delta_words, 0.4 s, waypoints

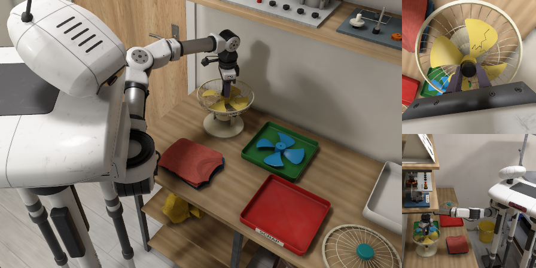R 104 874 1178, 1 100 0, -14 0 99, 31. Base. Camera 1059, 0 69 73, 100 0 0

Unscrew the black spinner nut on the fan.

R away 1 tipaway 0 open 15 B500500501
